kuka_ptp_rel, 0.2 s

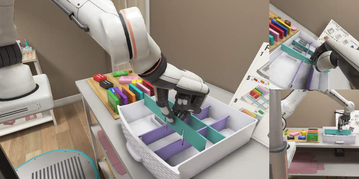R joints 63 37 83 33 60 -106, 492 -523 108, 7 4 -100, 100 -2 7, 0, tips 21 57 176, 34 75 178, 9 77 178, -14 61 79, -31 59 72. Torso joints 482. Base. Camera 214 -832 406, 40 80 -45, 88 -47 -5

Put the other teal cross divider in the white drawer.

PTP_REL {A1 0.03, A2 0.72, A3 0.29, A4 0.86, A5 -0.76, A6 -0.79}
